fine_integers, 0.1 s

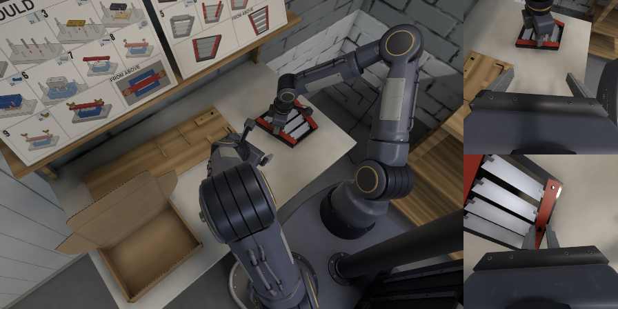R 435 -256 859, -2 -1 -100, -50 87 1, 20. L 399 -74 978, 9 -70 -71, -99 -12 0, 110. Base. Camera 146 322 1755, 32 -36 -88, -70 -71 4
43504,-25590,85933,8023,-30145,-10,2033,39930,-7350,97780,18808,-16618,7783,11000,0,0,0

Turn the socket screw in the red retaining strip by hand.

43611,-25836,85935,8860,-30100,55,2033,39937,-7422,97743,18811,-16615,7780,11000,2,-10,-3
